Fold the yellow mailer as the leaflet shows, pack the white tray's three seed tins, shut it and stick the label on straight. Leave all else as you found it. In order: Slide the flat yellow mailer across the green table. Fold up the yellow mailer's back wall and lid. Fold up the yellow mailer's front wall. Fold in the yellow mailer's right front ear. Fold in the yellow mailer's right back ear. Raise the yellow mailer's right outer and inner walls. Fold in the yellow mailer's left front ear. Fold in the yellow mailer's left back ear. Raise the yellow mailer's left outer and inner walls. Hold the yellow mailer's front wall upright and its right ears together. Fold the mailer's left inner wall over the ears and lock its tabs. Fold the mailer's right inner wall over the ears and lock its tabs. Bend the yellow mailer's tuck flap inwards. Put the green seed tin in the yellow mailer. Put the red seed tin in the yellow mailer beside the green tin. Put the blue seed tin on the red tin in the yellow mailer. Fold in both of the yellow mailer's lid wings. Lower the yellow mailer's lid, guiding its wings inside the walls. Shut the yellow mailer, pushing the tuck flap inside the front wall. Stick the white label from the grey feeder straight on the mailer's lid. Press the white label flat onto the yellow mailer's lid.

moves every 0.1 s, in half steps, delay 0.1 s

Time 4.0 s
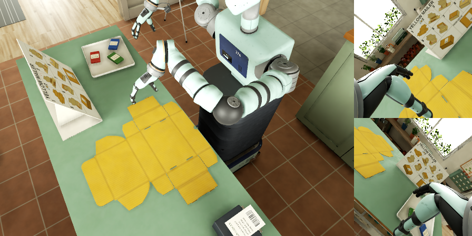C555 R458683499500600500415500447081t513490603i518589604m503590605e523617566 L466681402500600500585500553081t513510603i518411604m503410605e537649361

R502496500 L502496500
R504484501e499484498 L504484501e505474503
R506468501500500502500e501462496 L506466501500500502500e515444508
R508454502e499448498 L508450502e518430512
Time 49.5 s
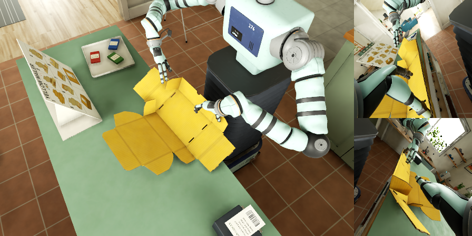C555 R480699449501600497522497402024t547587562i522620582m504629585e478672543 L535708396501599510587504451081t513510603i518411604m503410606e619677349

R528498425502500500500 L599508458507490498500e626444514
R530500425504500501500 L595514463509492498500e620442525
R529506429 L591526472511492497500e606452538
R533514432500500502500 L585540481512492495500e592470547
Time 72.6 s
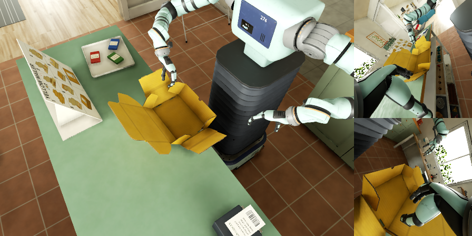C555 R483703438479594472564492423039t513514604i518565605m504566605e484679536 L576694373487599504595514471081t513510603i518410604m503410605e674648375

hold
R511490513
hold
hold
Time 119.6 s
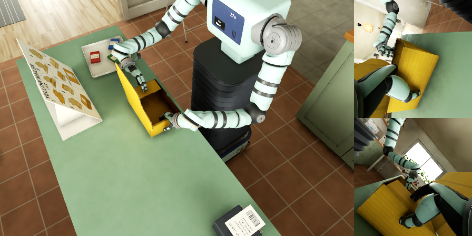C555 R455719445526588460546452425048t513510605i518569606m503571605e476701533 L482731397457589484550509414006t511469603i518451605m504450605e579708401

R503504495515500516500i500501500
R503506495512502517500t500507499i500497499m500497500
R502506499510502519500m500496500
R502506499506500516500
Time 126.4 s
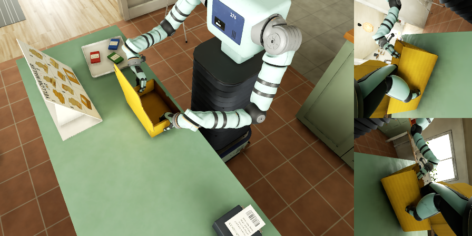C555 R450725447480586453562474426004t514534602i518550604m503551604e483705542 L482731397457589484550509414006t512468603i518450605m504450605e579708401

hold
hold
R504504499501500502500t503520490i499486494
R504510499503502503500t502515493i499490495m501493496
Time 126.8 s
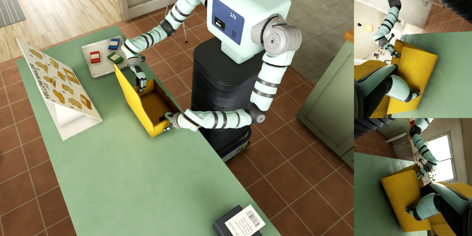C555 R450726447480586453562474426004t514534602i518550604m503551604e483705542 L482731397457589484550509414006t512468603i518450605m504450605e579708401

R504512499503504503500t501512496i499492497m501494497
R504514499505504503500t501509497i499494498m501495498
R502518499505502503500t502507498i500495498
R502522499506502501500t503506498i500495498m500496498
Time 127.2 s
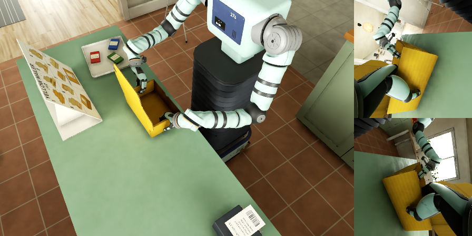C555 R450728448477587456561477424005t511533602i517550604m503551604e484706542 L482731397457589484550509414006t511468603i518450605m504450605e579708401

R500522498506502501500t504505498i500496498m500496498
R502520499505502503500i500497499
R502518499t503505499m500497499
R502516500502502500500i500498500
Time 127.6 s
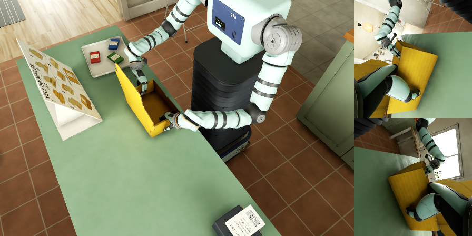C555 R450731447475587458560480423006t512532602i518550604m503550604e485706541 L482731397457589484550509414006t511468603i518450605m504450605e579708401

R502516500t503505499
R502516500503500503500t502506498i500497499m500499500
R502510499507502506500
R502504499509504506500
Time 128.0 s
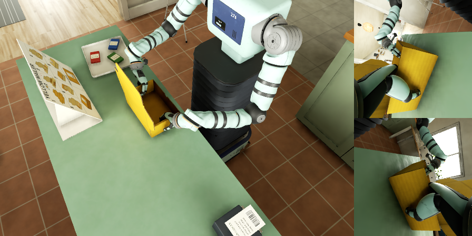C555 R450732447474588461559483421006t512532603i518550604m503551604e484706541 L482731397457589484550509414006t511468603i518450605m504450605e579708401

R503498497510506509500e504502491
R503494497510506509500m501497499
R503494497
R502494499501502504500t501506498
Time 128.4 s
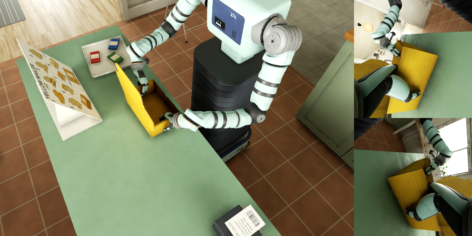C555 R450731447469590468557490419006t513531603i518549604m504550604e484706540 L482731397457589484550509414006t512468603i518450605m504450605e579708401

Rm500499500
Rt500507498
R502498500500500500500t500505499i500498500
R500498498498498500500t500502500i500499500m500499500
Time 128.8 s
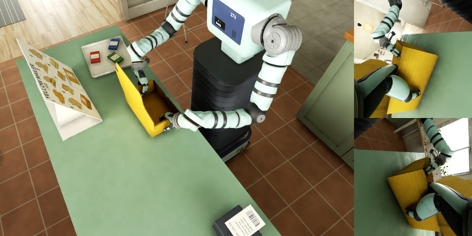C555 R450731447468589468557491418006t513531603i518549604m504550604e485706540 L482731397457589484550509414006t512468603i518450605m504450605e579708401

R499498498496496499500t500499500i500501500m500500499
R499498498497496497500i500502500m500502500
Rt500499499i500503500m500503500
R498498500496496499500t500498499i500503500m500503500
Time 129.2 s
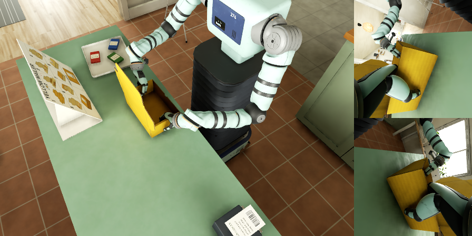C555 R450731447471589465559488420010t513528604i518551604m504552604e484706540 L482731397457589484550509414006t512468603i518450605m504450605e579708401

R498498500496496499500t500494500i500506500m500506500
R498498500497496497500t500491501i500506501m500507501
R498498500497496497500i500506501
R498498500497496497500
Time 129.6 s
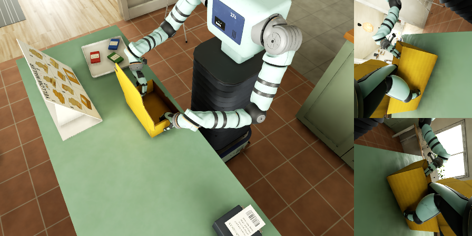C555 R449731446473588462561485422024t513521604i518557605m504558605e483705539 L482731397457589484550509414006t512468603i518450605m504450605e579708401

R498500500m500502500
R498500500496498499500i500501500
R498496500496496499500i500501500
R498478500502500500500
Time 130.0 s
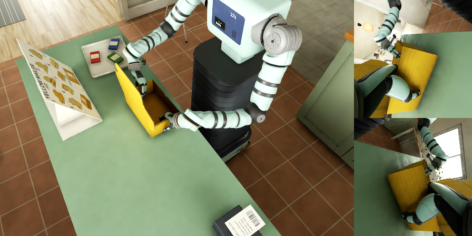C555 R449731446475588459563482424028t513519604i518559605m504560605e483705539 L482731397457589484550509414006t511468603i518450605m504450605e579708401

R500456500505502503500t500497500i500504500m500503500
R505442505506502501500
R508436510507504498500t500497500
R507434514507506496500e471478508
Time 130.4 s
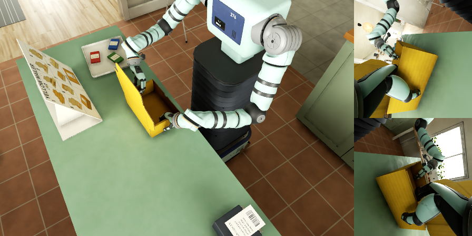C555 R449720447474590464561486422034t513517604i518563605m504563605e477701541 L482731397457589484550509414006t512468603i518450605m504450605e579708401

R505430515506508493500t500497500i500502500m500503500
R500426516505514487500
R494422515506520483500
R487420513507528481500
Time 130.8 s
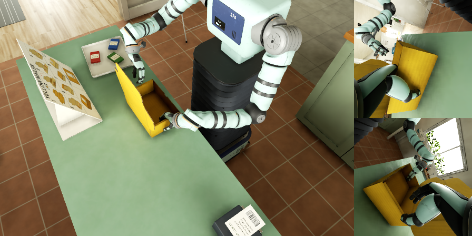C555 R449704451478593471551486415038t513514604i518565605m504565605e469694543 L482731397457589484550509414006t512468603i518450605m504450605e579708401

R479418509505538479500e461456501
R473418508506544477500e462454497
R468418505506550475500e458446494
R467422498504552474500
